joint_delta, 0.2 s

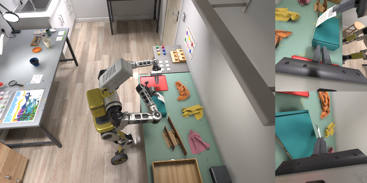R joints 76 14 -84 113 -151 111 8, 468 -22 189, 75 -17 -64, 62 -14 77, 0. L joints 66 32 -52 58 -71 92 -80, 537 142 159, -17 -75 -64, -98 22 0, 8. Torso joints 401. Base. Camera -1 -850 1458, 19 58 -79, 94 -33 -1

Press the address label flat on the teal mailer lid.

R499499499495500496498501 L502498499492500502497501 B476500491
